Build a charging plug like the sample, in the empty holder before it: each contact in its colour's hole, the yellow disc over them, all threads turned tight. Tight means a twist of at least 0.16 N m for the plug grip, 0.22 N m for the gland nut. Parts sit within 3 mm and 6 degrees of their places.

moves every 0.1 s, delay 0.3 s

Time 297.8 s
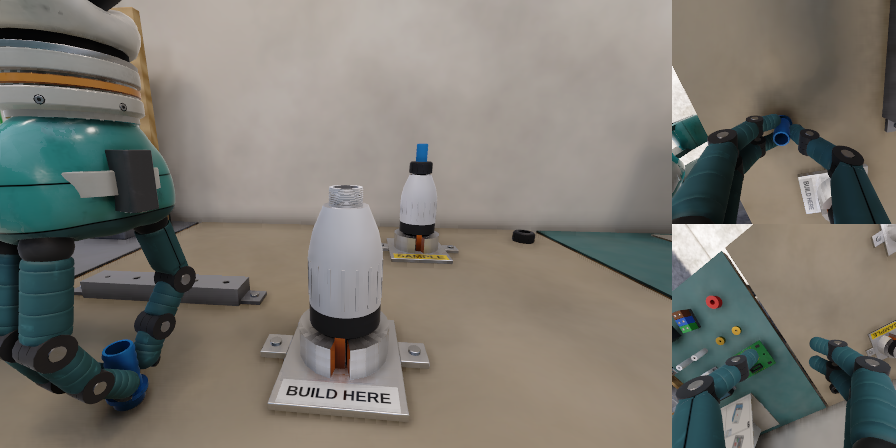C514 R587488301500600500417500556056t500463645i512536646m488536646e631449243 L470532285500600500536500593006t500512645i512488646m488491647e395474283 E506514

L501491500500501500500
L504482501500503500500
L511471504500508500500
L519462506499513500500
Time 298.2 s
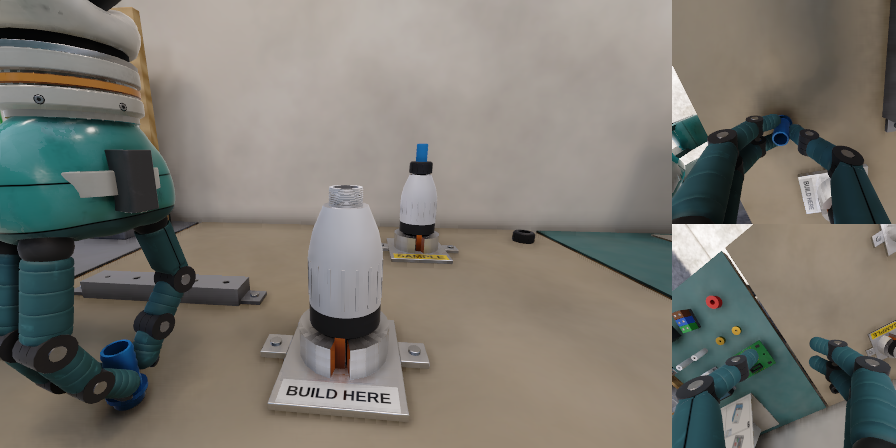C514 R587488301500600500417500556056t500463645i512536646m488536646e631449243 L470531285500600500536500593005t500512645i512488647m488491647e395474283 E506514

L526459508499516500500
L529459509500519500500e532479517
L531460510500521500500e532475515
L533461510500521499500e533469512
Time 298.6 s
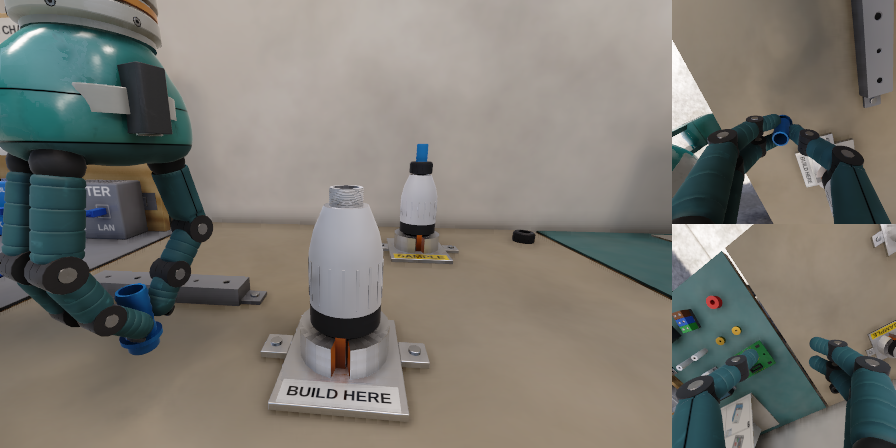C514 R587488301500600500417500556056t500463645i512536646m488536646e632449243 L476518287500600500549500587005t500512645i512488647m488491647e403467288 E506514

L535465511500521499500e535471510
L535466512500520500500e535469507
L535473511500517500500e535474505
L532482510500514499500
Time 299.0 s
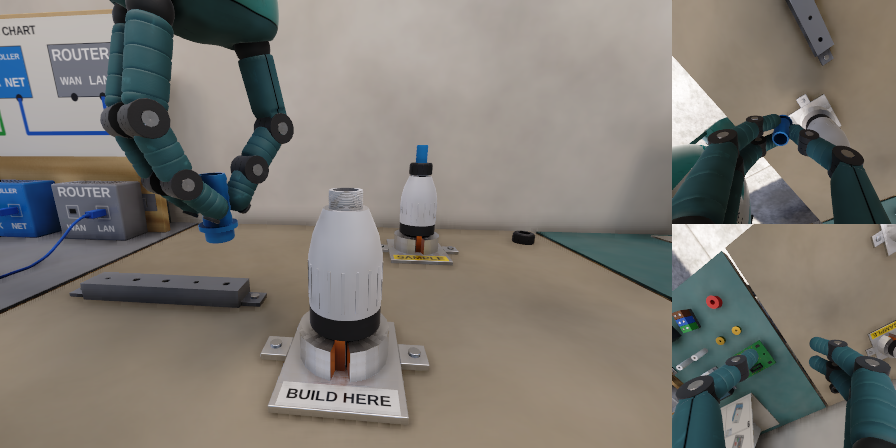C514 R584489307500600500417500556056t500463645i512536646m488536646e629450249 L487502297500600500573500568005t500512645i512488647m488491647e415456300 E506514

L524496508501510499500
L515508506501506500500
L507512503500503500500
L502510501500502499500
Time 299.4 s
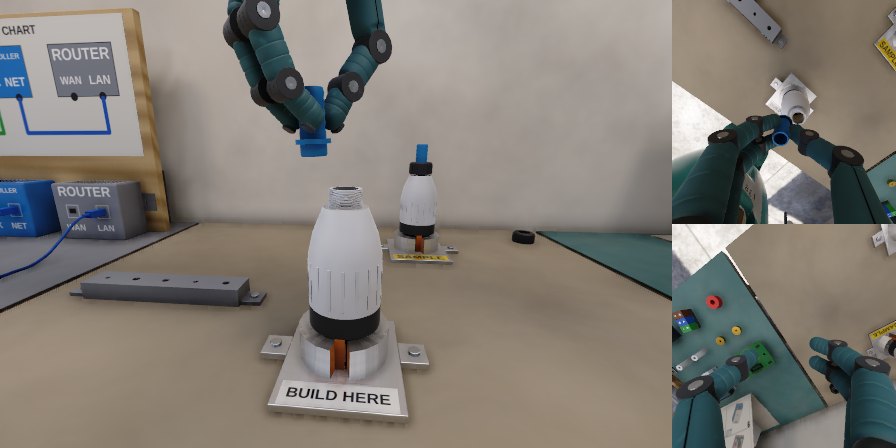C515 R584490307500600500418500557056t500463645i512536646m488536646e628451249 L501493302500600500587500549005t500512645i512488647m488491647e428450303 E506514

L500506500
hold
hold
hold
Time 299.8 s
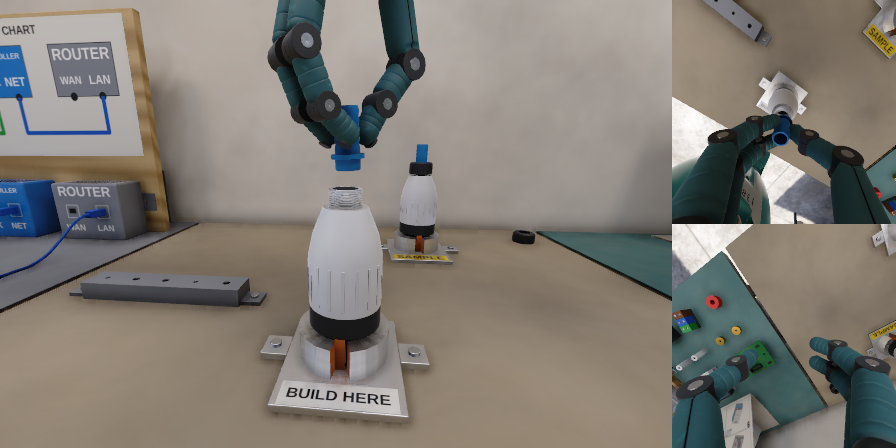C514 R584489307500600500417500556056t500463645i512536646m488536646e629449249 L504496303500600500590500544005t500512645i512488647m488491647e430452303 E506514

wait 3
L499501500
L499503499
L499504499
L499505500
L499505500
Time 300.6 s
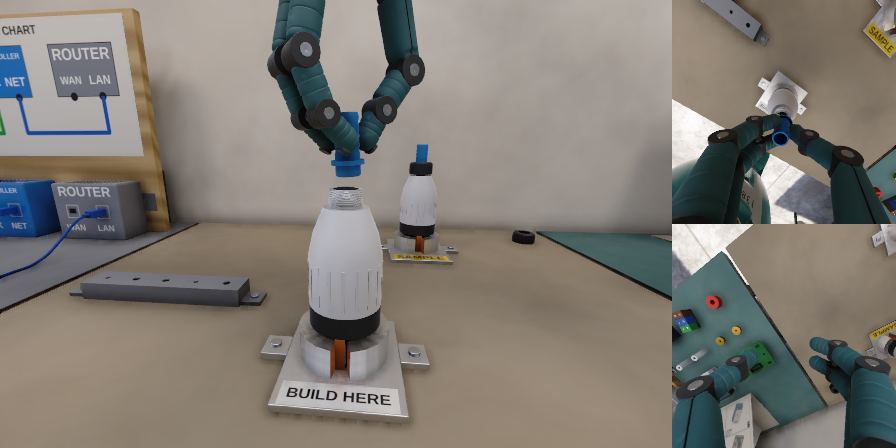C514 R584489307500600500417500556056t500463645i512536646m488536646e629449249 L504497303500600500590500544005t500512645i512488647m488491647e429452303 E506514

L500504500
L500504500
L500504500
L500504500
